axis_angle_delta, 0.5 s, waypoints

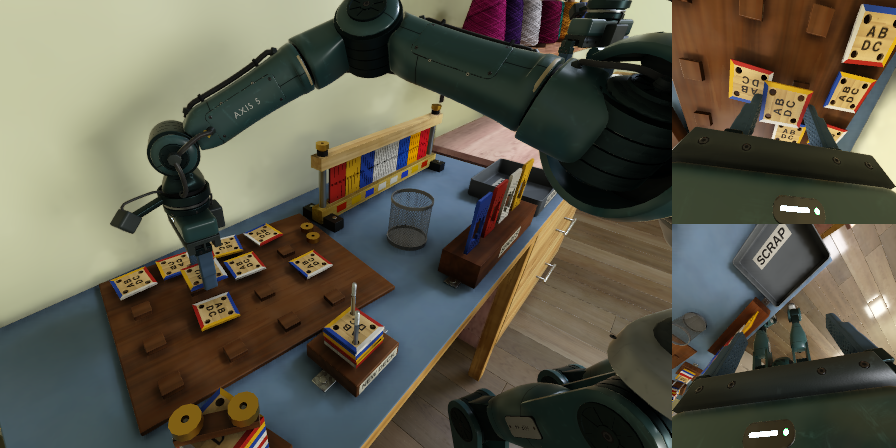R 400 -116 301, 0 0 -100, 0 -100 0, 110. L 291 681 65, 1 1 -100, 95 32 1, 58. Base. Camera -196 607 439, 81 -25 -53, -29 -96 2

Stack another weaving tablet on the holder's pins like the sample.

right position: 0.0 0.0 0.0
left position: -8.7 -6.8 4.5; rotation: -0.09 0.03 1.00 5.2; gripper: 4.8
base: 0.0 0.0 0.0
